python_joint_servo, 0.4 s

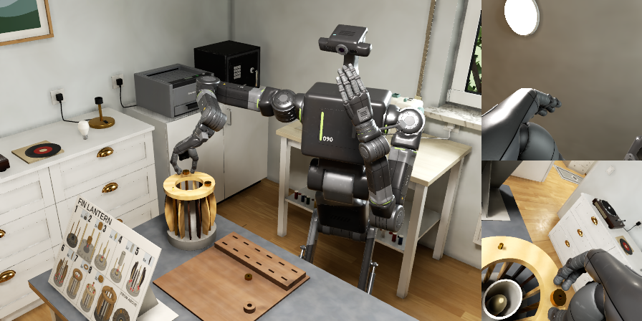R joints 53 96 -52 129 58 -98 104, 311 -496 1082, 0 0 -100, 30 -95 0, 31, tips 13 23 125, 24 69 126, 6 69 126, -10 42 57, -22 41 52. L joints 28 -2 -17 136 -60 25 -168, 220 38 1453, -58 -62 53, -64 -4 -76, 96, tips 15 12 123, 21 -106 124, 4 -106 125, -13 -107 122, -28 -104 102. Torso joints 382. Base. Camera 1669 294 1885, -83 -35 -44, -39 92 0
right.servo_j([0.922, 1.679, -0.907, 2.246, 1.006, -1.716, 1.814])
right.gripper.move(0.031)
right.move_thumb(0.013, 0.023, 0.125)
right.move_index(0.024, 0.069, 0.126)
right.move_middle(0.006, 0.069, 0.126)
right.move_ring(-0.010, 0.042, 0.057)
right.move_little(-0.022, 0.041, 0.052)
left.servo_j([0.491, -0.037, -0.304, 2.370, -1.054, 0.442, -2.925])
left.gripper.move(0.096)
left.move_thumb(0.015, 0.012, 0.123)
left.move_index(0.021, -0.106, 0.124)
left.move_middle(0.004, -0.106, 0.125)
left.move_ring(-0.013, -0.107, 0.122)
left.move_little(-0.028, -0.104, 0.102)
torso.move(0.382)
base.move(0.000, 0.000, 0.000)

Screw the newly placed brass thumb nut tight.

right.servo_j([0.914, 1.758, -0.933, 2.272, 1.005, -1.554, 1.688])
right.gripper.move(0.033)
right.move_thumb(0.015, 0.023, 0.125)
right.move_index(0.024, 0.071, 0.125)
right.move_middle(0.006, 0.071, 0.126)
right.move_ring(-0.010, 0.041, 0.064)
right.move_little(-0.021, 0.039, 0.058)
left.servo_j([0.492, -0.036, -0.305, 2.371, -1.055, 0.440, -2.924])
